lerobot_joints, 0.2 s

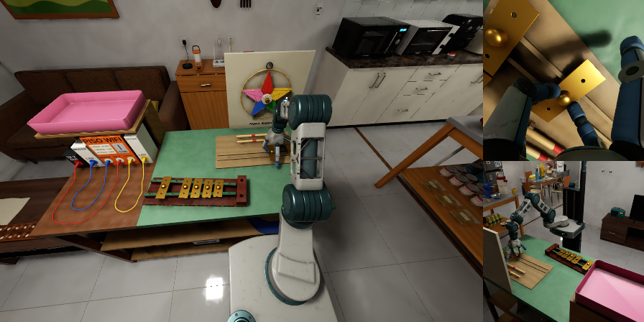R joints 18 -15 35 96 0 46 -94, 651 -76 42, 5 0 -100, -2 100 0, 22, tips 0 -19 157, 107 0 151, 0 21 158, -108 0 151. Torso joints 578. Base. Camera 17 157 726, 64 -5 -77, -8 -100 0
{"j1.pos": 18.2, "j2.pos": -14.9, "j3.pos": 35.0, "j4.pos": 95.9, "j5.pos": -0.3, "j6.pos": 46.0, "j7.pos": -94.2, "grip.pos": 14, "thumb_x.pos": 0.0, "thumb_y.pos": -19.4, "thumb_z.pos": 157.4, "index_x.pos": 107.0, "index_y.pos": 0.0, "index_z.pos": 150.9, "middle_x.pos": 0.0, "middle_y.pos": 21.5, "middle_z.pos": 157.6, "ring_x.pos": -107.6, "ring_y.pos": 0.0, "ring_z.pos": 150.9, "t1.pos": 578.3, "forward.pos": 0.0, "left.pos": 0.0, "turn_left.pos": 0.0}

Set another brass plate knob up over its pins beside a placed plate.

{"j1.pos": 17.8, "j2.pos": -14.9, "j3.pos": 31.6, "j4.pos": 95.4, "j5.pos": -0.3, "j6.pos": 49.9, "j7.pos": -93.8, "grip.pos": 4, "thumb_x.pos": 0.0, "thumb_y.pos": -6.8, "thumb_z.pos": 151.5, "index_x.pos": 100.0, "index_y.pos": 0.0, "index_z.pos": 154.9, "middle_x.pos": 0.0, "middle_y.pos": 2.3, "middle_z.pos": 147.6, "ring_x.pos": -102.8, "ring_y.pos": 0.0, "ring_z.pos": 153.4, "t1.pos": 578.5, "forward.pos": 0.0, "left.pos": 0.0, "turn_left.pos": 0.0}
